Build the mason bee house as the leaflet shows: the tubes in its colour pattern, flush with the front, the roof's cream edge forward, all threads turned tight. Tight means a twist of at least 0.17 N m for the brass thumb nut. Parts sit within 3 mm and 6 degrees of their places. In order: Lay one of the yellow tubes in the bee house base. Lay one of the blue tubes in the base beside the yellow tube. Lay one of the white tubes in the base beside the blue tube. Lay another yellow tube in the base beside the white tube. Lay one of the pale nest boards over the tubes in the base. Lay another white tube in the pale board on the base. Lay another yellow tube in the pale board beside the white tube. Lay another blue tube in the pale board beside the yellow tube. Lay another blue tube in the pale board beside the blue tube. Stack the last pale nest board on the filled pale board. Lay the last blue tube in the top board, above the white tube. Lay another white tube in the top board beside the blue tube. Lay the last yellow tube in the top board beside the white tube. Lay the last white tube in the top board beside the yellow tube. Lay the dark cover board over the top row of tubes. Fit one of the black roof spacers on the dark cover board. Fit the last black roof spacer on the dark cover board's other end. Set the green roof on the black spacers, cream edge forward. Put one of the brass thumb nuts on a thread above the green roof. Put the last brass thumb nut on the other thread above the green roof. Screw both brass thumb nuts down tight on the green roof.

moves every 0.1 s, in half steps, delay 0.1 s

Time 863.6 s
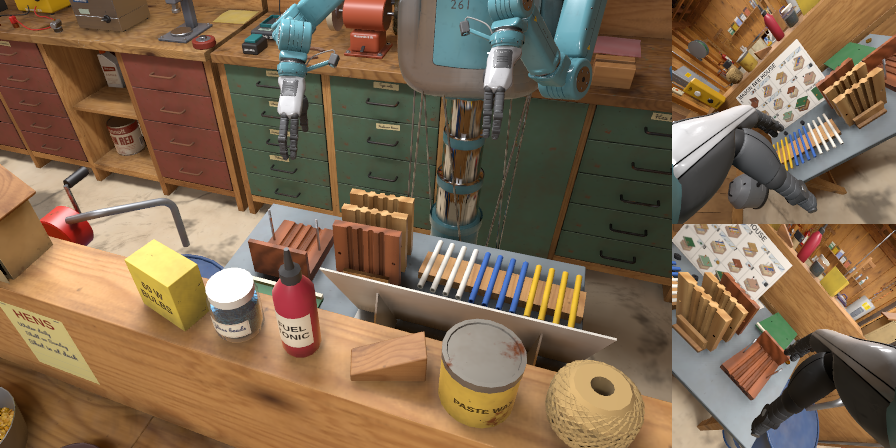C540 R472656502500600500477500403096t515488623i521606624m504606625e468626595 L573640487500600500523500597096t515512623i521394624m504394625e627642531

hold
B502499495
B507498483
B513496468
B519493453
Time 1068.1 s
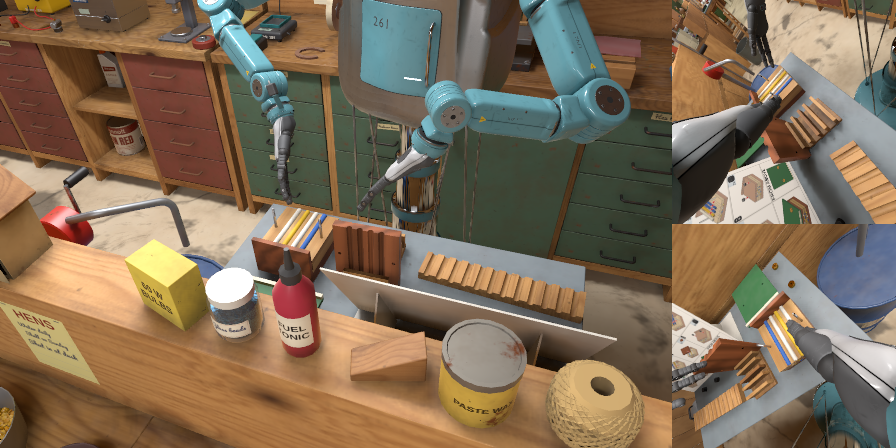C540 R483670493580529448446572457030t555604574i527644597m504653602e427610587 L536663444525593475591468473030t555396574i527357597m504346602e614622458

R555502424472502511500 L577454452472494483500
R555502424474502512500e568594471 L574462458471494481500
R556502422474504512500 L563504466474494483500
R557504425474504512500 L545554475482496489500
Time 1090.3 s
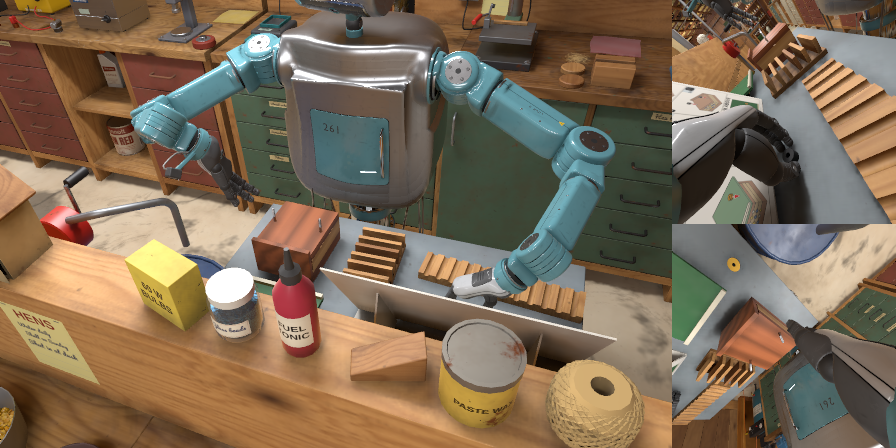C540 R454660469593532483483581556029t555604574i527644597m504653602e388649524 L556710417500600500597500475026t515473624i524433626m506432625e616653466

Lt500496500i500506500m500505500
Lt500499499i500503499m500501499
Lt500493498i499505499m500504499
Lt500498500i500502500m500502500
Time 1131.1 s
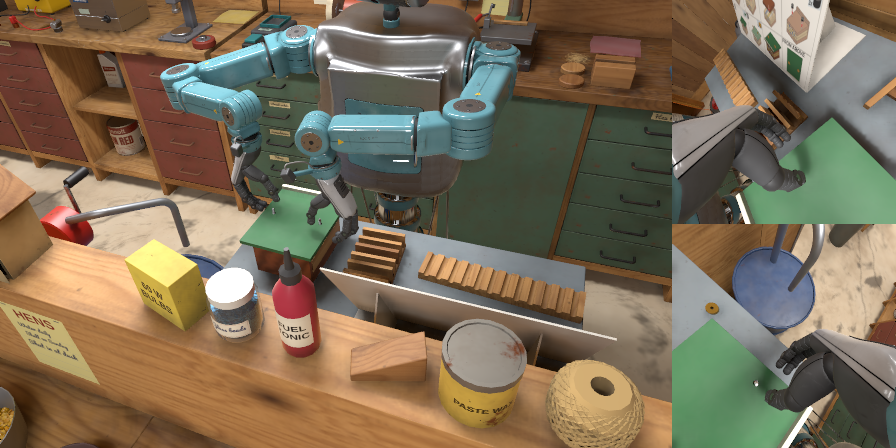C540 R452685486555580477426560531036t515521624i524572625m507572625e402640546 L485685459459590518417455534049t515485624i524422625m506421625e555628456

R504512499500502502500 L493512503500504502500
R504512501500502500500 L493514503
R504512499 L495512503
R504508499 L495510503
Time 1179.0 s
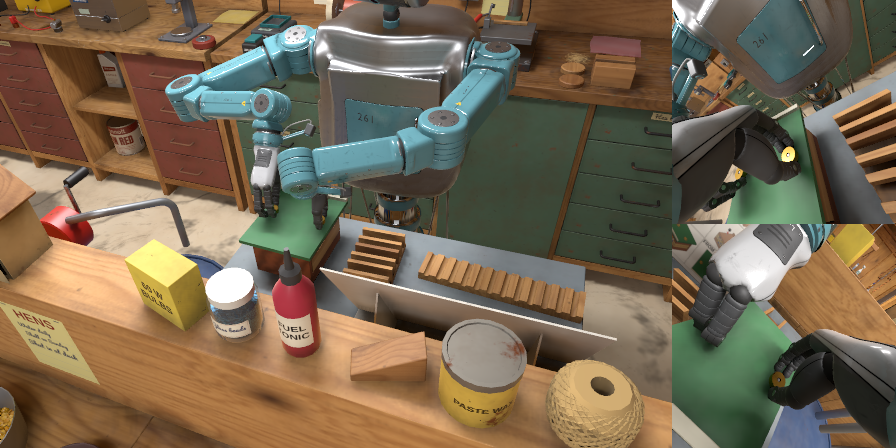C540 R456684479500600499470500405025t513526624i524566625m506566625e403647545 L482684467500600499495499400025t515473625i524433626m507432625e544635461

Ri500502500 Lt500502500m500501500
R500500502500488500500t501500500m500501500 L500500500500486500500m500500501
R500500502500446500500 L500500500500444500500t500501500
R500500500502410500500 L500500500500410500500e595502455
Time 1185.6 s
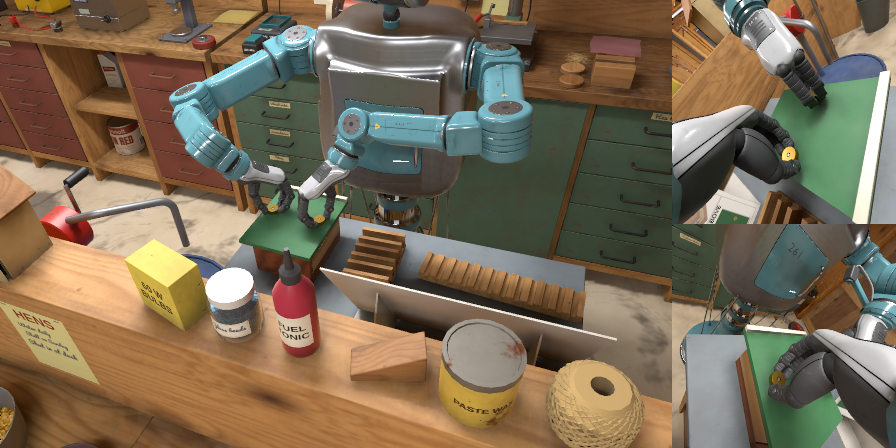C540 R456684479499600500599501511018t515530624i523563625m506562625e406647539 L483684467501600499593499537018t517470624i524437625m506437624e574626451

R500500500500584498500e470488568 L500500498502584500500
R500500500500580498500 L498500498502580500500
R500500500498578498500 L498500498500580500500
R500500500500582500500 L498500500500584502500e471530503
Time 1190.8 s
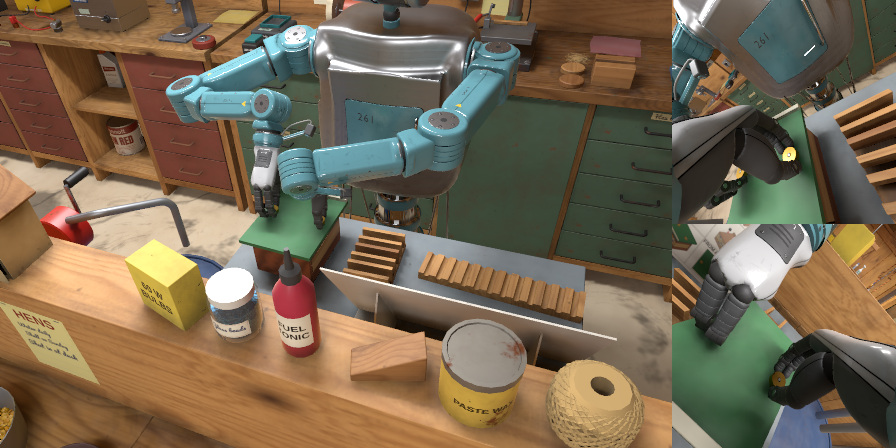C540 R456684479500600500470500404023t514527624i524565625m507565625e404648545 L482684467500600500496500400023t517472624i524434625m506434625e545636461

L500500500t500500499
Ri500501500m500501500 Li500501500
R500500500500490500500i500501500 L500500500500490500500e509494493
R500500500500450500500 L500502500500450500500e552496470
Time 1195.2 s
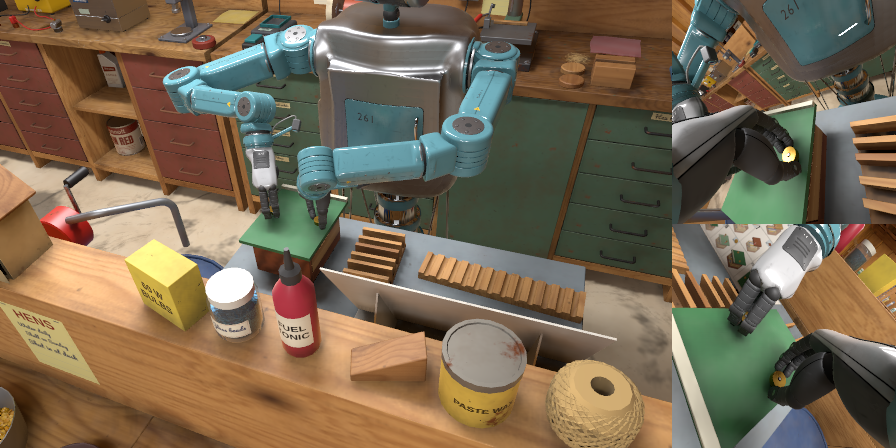C540 R456684479500600501522501403025t514527624i524568625m506567624e400643555 L482684467501600499547498412025t516472624i524432625m506433625e562635453

R498498498498404498500m500501501 L500498500502402502500
R498500500498406498500 L500498500500404502500t500501500e559440490
R500500500498414500500t501499500 L500500500500414502500t499501500
R498500500500422500500 L502500500502422502500t499501500m500499500
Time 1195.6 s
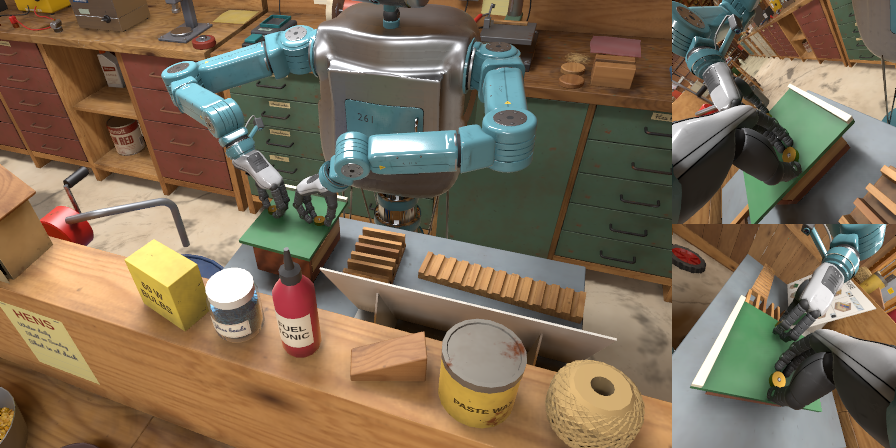C540 R456684479500600500580500440026t514526624i524568625m506568625e400643552 L482684467501600498593499463026t516473624i524432625m506433625e575625451

R500500500500424500500 L502500502502426500500e510470502
R500500498500420500500 L502500502502422500500e496516499
R500500498500414502500 L498500500500414502500e486554498
R500500500500406502500 L498498498500404502500
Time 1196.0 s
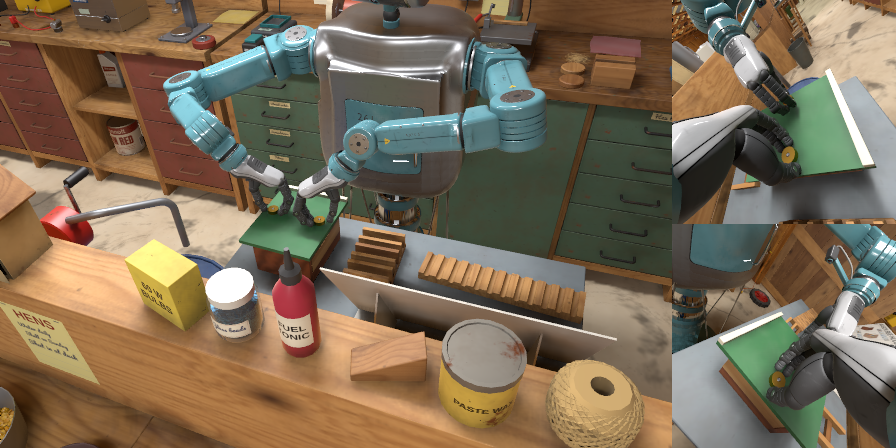C540 R456684479501600500600499494027t515526624i524568625m506568625e405645540 L483685468501600500598499519027t515474624i524432625m506432625e575626451

R500502500500398502500e545490416 L498498498500396502500
R500502500500418502500t500505500i500496500m500495500 L498498498498416502500t500495500i500504500m500504500
R500500500500460502500 L498500500498458500500
Ri500495500 L500500500i500505500m500504500
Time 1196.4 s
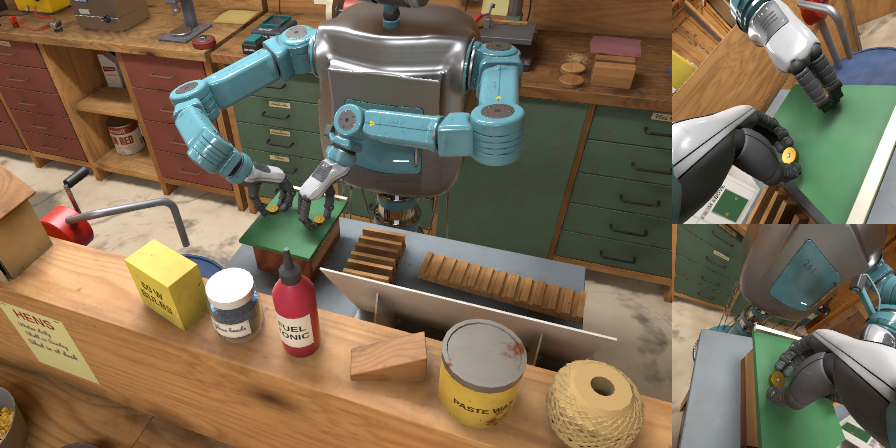C540 R456684479501600500584499553023t515528624i524566625m506566625e412643527 L482684467500600500568501573024t515473625i524434625m506433625e565628452

Rt500503499i500500499m500500499 Lt500498499i499500500m500499500
Rt501508498i499499499m500499499 Lt501494498i499501499m500500499
Rt501511497i499497499m500497498 Lt501490497i499503499m500502499
R500500500t501511497 Lt501488497i500504499m500504499
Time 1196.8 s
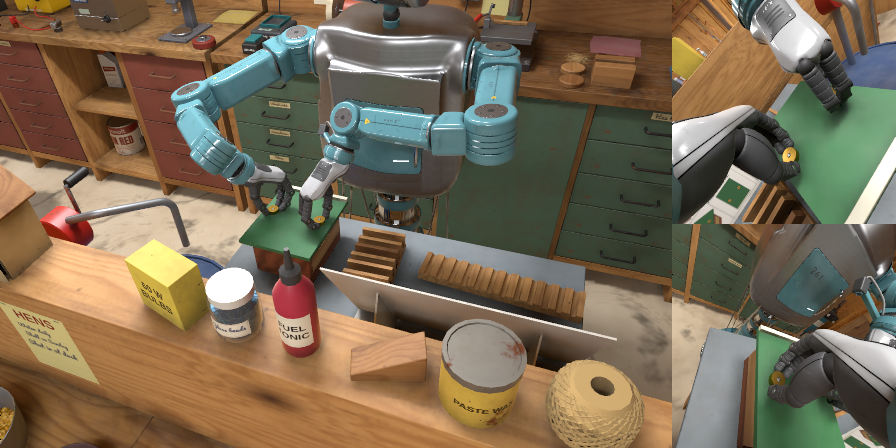C540 R456684479500600500584500554019t515530624i523564625m506564625e412643527 L482684467500600500567500574020t515471624i523436625m506435624e564628452

Rt501511497i500495499m500495498
Li499504499m500503499
R500500500500524500500 L498500500500524500500t501489497
R500500500500568500500m500496499e467500553 L500500500500568500500
R500500500500594500500 L500500500500596500500i500504499
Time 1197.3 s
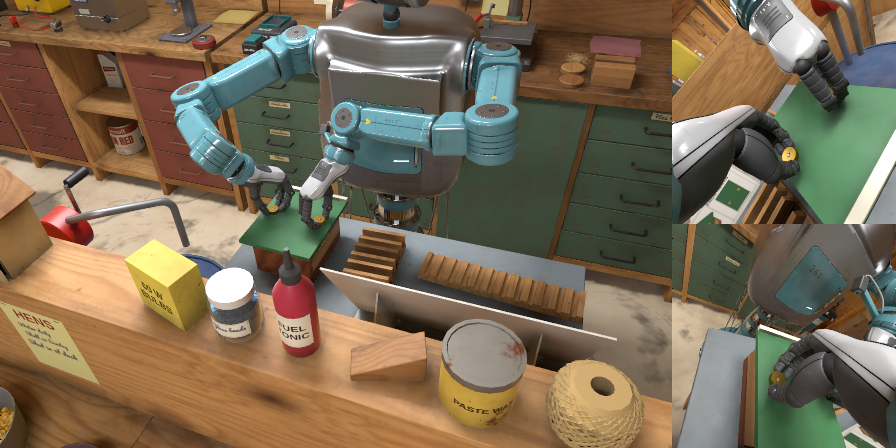C540 R456684479500600500590500543018t515530624i524563625m506563624e409643532 L482684467501600500576500565018t515470624i523437625m506437624e569628451

R500500502500596498500 L500500500502598500500e552476493
R500500500500590498500 L500500500502592500500e529456499
R500500500500584498500 L498500500502584500500
R500498500500578500500 L498498498500578500500
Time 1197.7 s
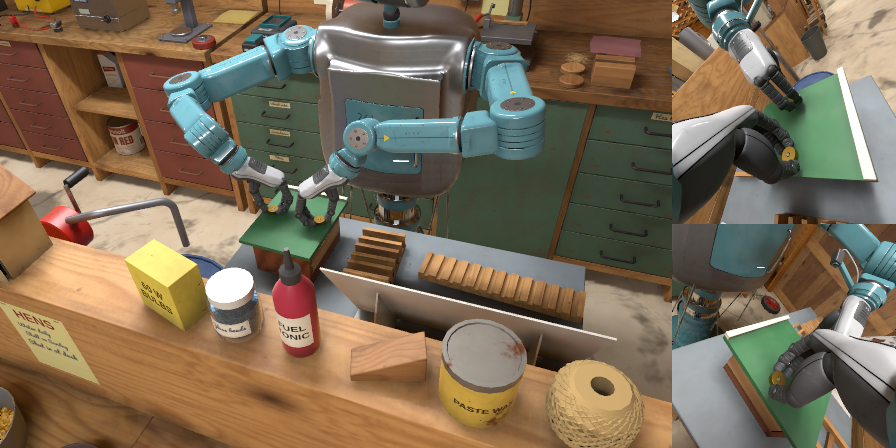C540 R455684479500600500597500475018t514530624i524563625m506563625e402643547 L483684467501600499600499501018t515469624i524436625m506436624e576623451

R500500500500578500500 L498500498500578500500
R500500500498584498500e486482544 L498500500500584500500
R500500500498588498500 L500498500502590500500
R502500500500592498500e500512512 L500500500502596500500e433534515
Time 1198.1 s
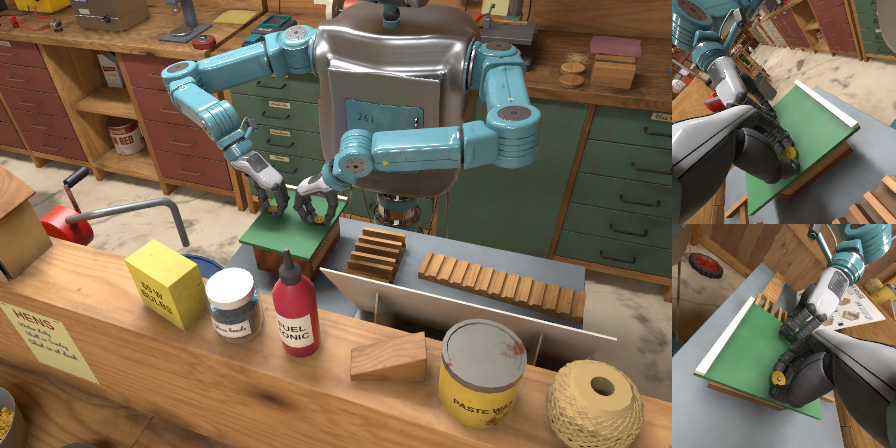C540 R455684479499600500565500424018t514530624i524563625m506563625e399640556 L483684467501600499583499444018t516469624i524436625m506437624e570633451

R502500500500598498500e510540490 L500500502500600500500
R500500500500604500500t503511497 L500500502500604500500
R500500500500608500500 L500500502500608498500
R500498498500586500500t502505499i499498499m500498499 L500498502500586498500t500495499i499503499m500502500
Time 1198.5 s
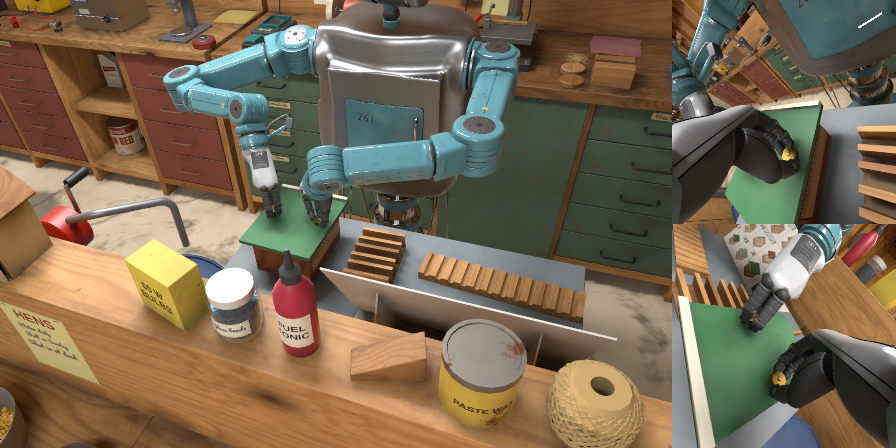C540 R456684479500600500498500400018t514530624i524563625m506563625e402647550 L482685467499600500524500403018t516469624i524436625m506436624e550636458

R500500498500542500500t499500500i500499500m500499500 L500498502498542498500t500501500i500501500m500501500
Rt500499500i500501500m500501500 Li500499500m500499500
Rt500499500i500502500m500502500 Lt499501500i500498500m500498500
R500500500502476500500t501499500i500503500m500503500 L502500500498476498500t499501500i500497500m500497500e523496486
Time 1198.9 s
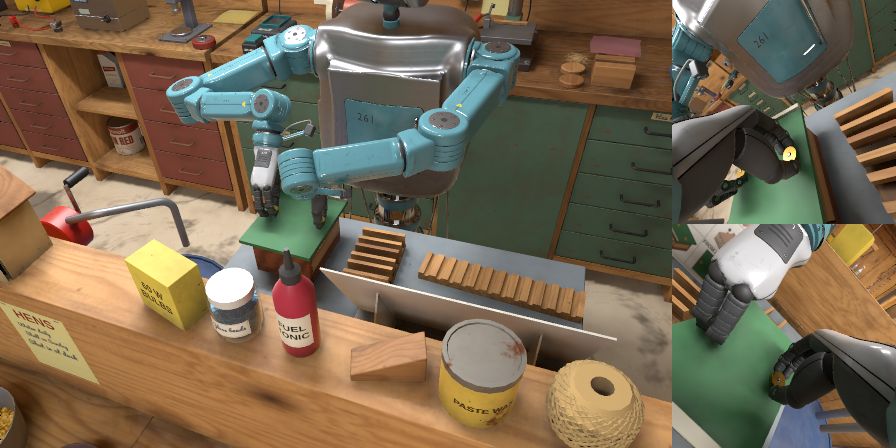C540 R456684479500600499470499405021t513528624i524564625m506564625e404648545 L482684467499600500496500400021t517471624i524435625m506436624e544636461

R500500500502432500500t501498500i500503500 L502502500500432500500i500498500
R500500502500404500500i500501500m500502500 L502500500500404500500m500499500e599500454
R500500500498400500500e481472552 L502500500500398500500
R498500500498404500500i500501500m500501500 L500500500500402500500
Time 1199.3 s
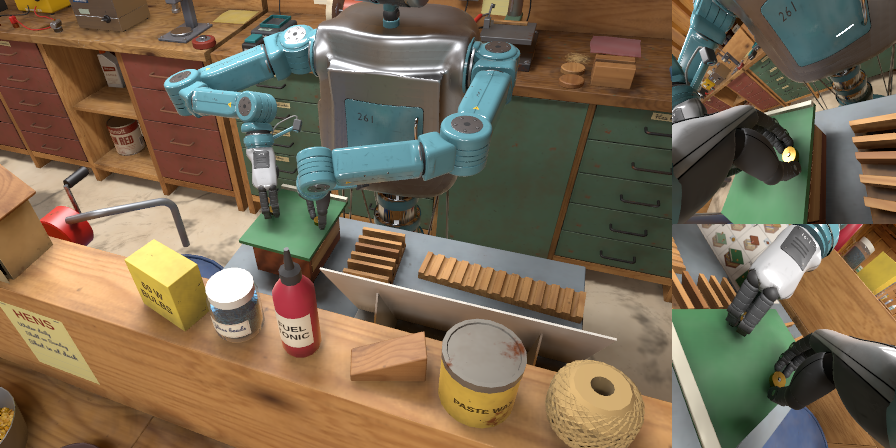C540 R456684479500600500521500402025t514526624i524566625m506566625e400644556 L482684467501600499545499411024t516472624i524433625m506434625e562635453

R496500499500406500500m500501500 L500500500502406502500t500501500
R498498498500408498500t501499500 L500498500502406502500e563446488
R500498498500414498500 L502498500500414502500
R500500500500422500500 L502500500500424502500e522428504
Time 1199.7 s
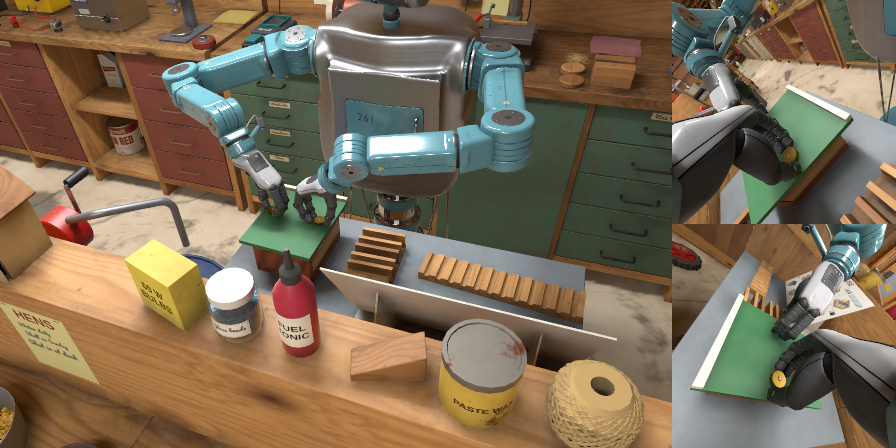C540 R456684479500600500578500437027t514526624i524567625m506567625e400644552 L482684467501600499592499461025t516473624i524433625m506434625e574625451

R500500500500426500500 L502500502502428502500t500501500m500499500e505458505
R500500500500424500500 L502500502502426500500i500499500e500504500
R500502500500420500500 L500500500502420500500m500499501e490546496
R500502498500414502500i500501500 L498500498500412502500t499501500m500499501e474550500
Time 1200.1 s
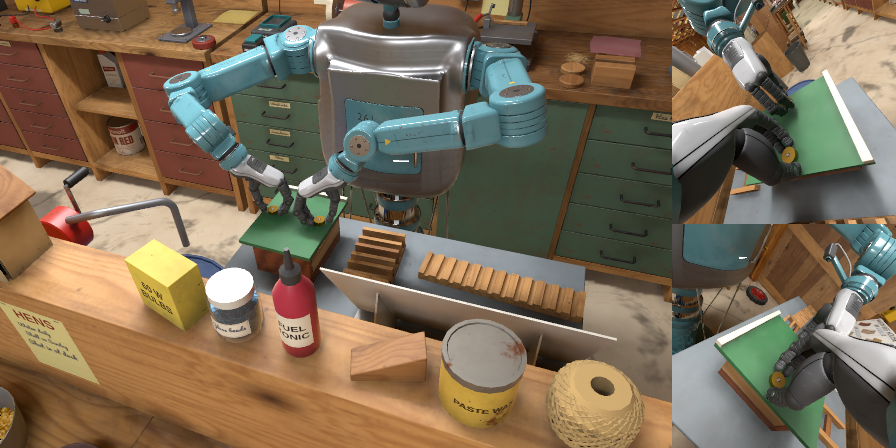C540 R456684479501600500599499489027t515525624i524567625m506568625e405645541 L483685467501600500599499514026t516474624i524432625m506433625e575624451

R500500498500404502500e540488422 L498498498498402502500
R500498500500406502500t500504500i500499500m500497500 L498498500498404502500t499497500i500503500m500503500
R500500500500442502500t500505500i500497500m500496500 L498498500500440502500t500495500i500505500m500505500
Rt500505500m500496500
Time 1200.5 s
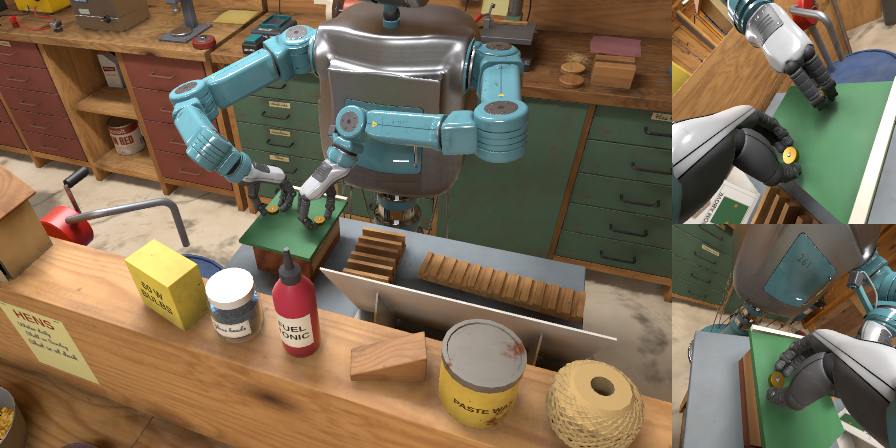C540 R456684479501600500585499552025t515527624i524567625m506566625e412644527 L482684467500600500570500572025t515473624i524433625m506434625e565627452

Rt500499500i500497501 Lt500498500i499501500m500501500
R500500500500510500500t500501499i500502500m500501500 L500502500498510498500t501494498i499501499m500501498
R500500500500546500500t501505499i499500500m500499500 L500502500498546498500t501490497i499503499m500503498
R498500502500582500500t501510498i499498499m500497499e458500566 L500500500500582498500t501489497m500504498
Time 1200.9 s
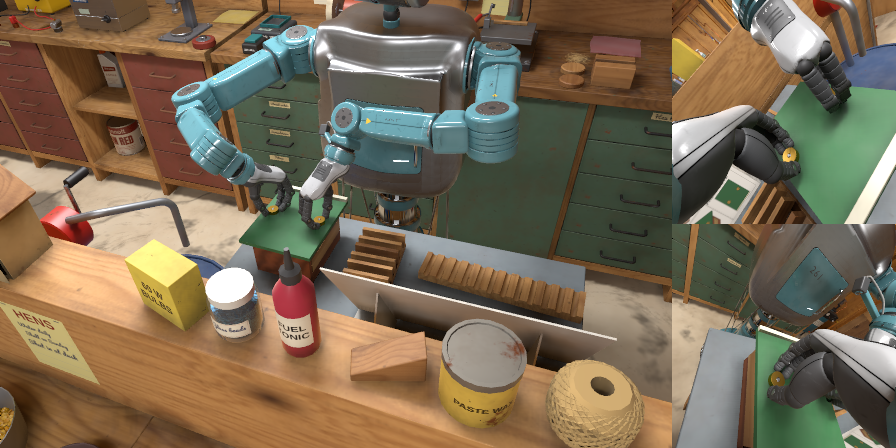C540 R456684479500600500587500549022t515528624i524566625m506564625e411644530 L482684467500600500572500569020t515471624i523436625m506436625e567627452

R500500502500598500500t501511497i499496499m500496498 L500500500502596500500i500504499m500504499
R500500502500598500500t501511497m500496498 L500500500502598500500i500505499e541488495
R500500500500590498500 L500498498500592502500t499490498m500505499
R502500500498584498500t502511497i500497499m500495498 L498498498500582502500
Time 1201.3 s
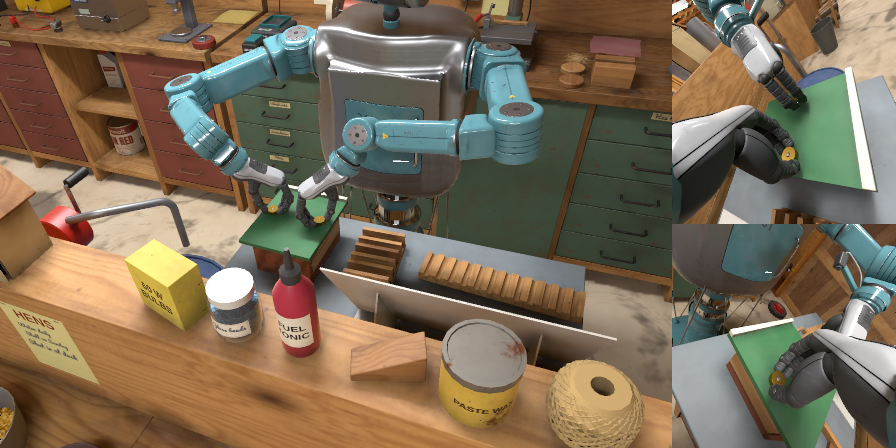C540 R455684479499600500598501482018t514531624i523564625m506563624e402643546 L483684467501600499600499507018t516469624i524437625m506436625e576626450

R502500500498582498500 L498500498502580500500
R502500500500584498500m500495499 L498500500500584500500
R502500500500586498500t503511498 L500500500500590500500
R502500500500590500500 L500500500500594500500t499492498i499503499m500503499
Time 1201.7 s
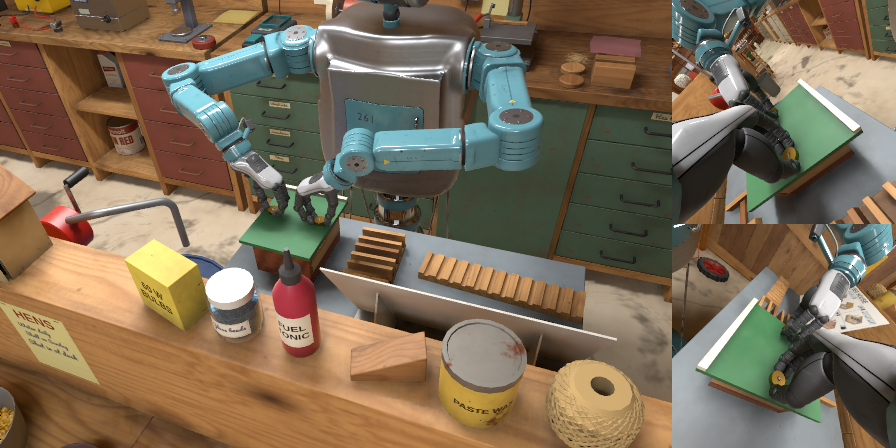C540 R455684479500600501569501428018t514531624i524564624m506563625e399642556 L482684467500600499586499449018t516470624i524437625m506437625e571634451

R502500500500596500500e502514498 L498500500500596500500t499493498i499502499
R502500500500600500500 L500500500500600498500t498494498m500502499
R502500500498594500500 L500500500500596498500
R502500498498560500500 L500500502500562498500t498493498i499503499m500503499
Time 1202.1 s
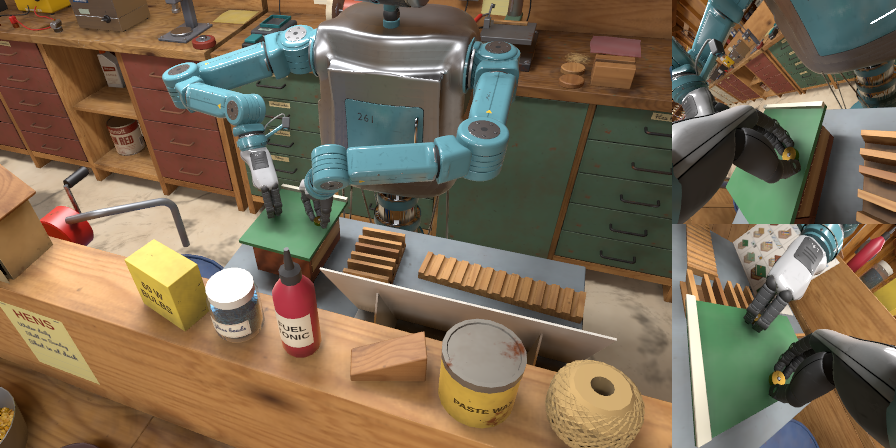C540 R455684479500600501506501400018t514531624i524564624m506563625e401645552 L482684467500600500532500405019t516470624i524436625m506437625e553638457

R502500498498524500500 Lt498491498i499504499m500504499
Rt504510497 L500498502498504500500t498490497i499504499
Lt499489497i500505499m500505499
Rt504509497i499498500m500496498
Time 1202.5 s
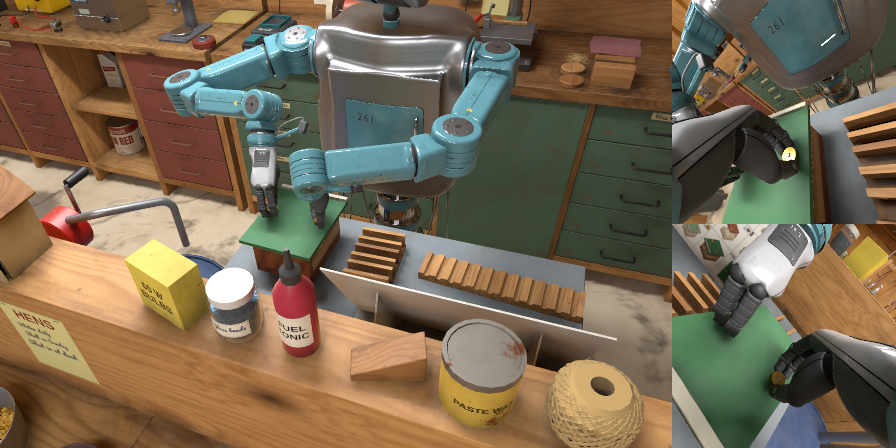C540 R455684479501600499487499401018t514531624i524564624m506563625e402646550 L482684467500600500514500401018t516470624i523437625m506437625e550637458

Lt498489497
Rt504511497i499497499m500495498 Li499504499m500504498
Lt498490497m500503498
Lt498491497i499503499
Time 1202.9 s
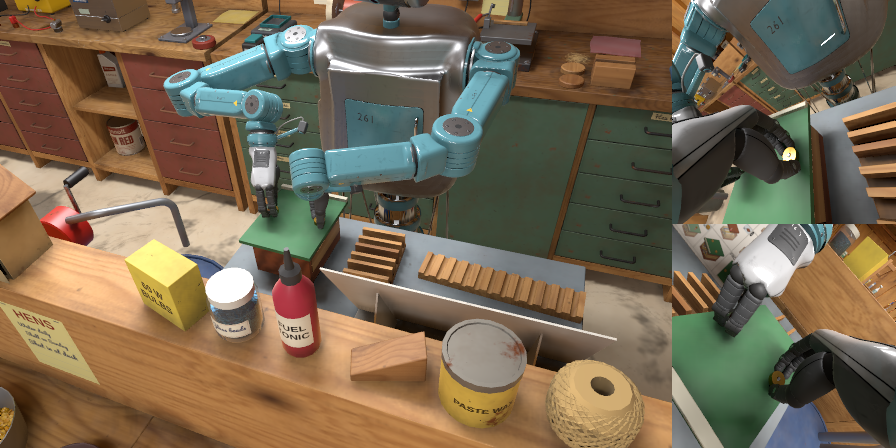C540 R455684479501600499487499401018t514530624i523564624m507563625e402646550 L482684467500600500514500401018t516470624i524437625m506437625e550637458

Lt498492498m500503499
Rt503508498i500498500m500496499 Lt498494498i500502499m500502499
Rt501503500i500499500m500499500 Lt499498500i500501500m500501500
R502500498502496500500t500499500i500501500m500501500 L500500500500498498500t500501500i500499500m500499500
Rt500499500i500501500m500501500 Lt500501500
Rt500498500i500502500m500502500 Lt500501500i500498500m500498500
R500500500500500502500i500502500m500502500 Lt500502500i500497500m500497500
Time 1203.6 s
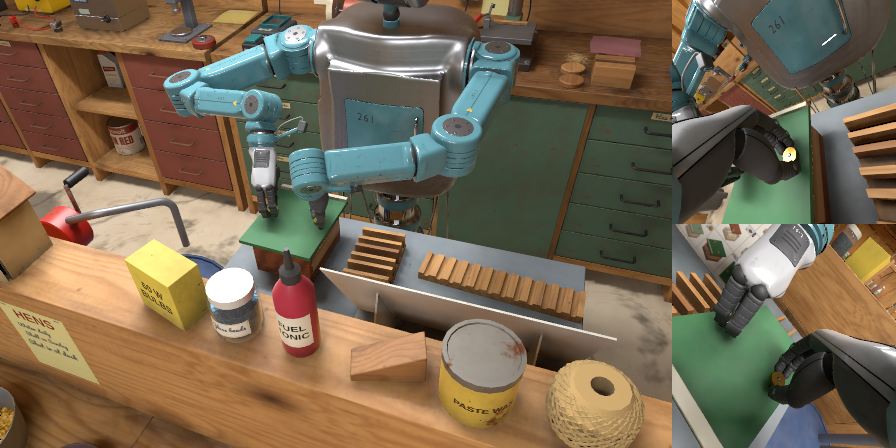C540 R456684479501600500489500401022t514528624i523565625m507565625e402646550 L482684467500600500515500401021t516472624i524436625m506436625e550638458

R500500500500494502500i500501500 L502500498498494500500t500503500i500497500m500497500
R502502500500456500500i500499500 L502500498498458500500t500502500e548498478
R500502502500418500500 L500500498500418500500m500498500
R500498500500404500500t501498500i500500501m500502500 L502500500500402502500i500499500
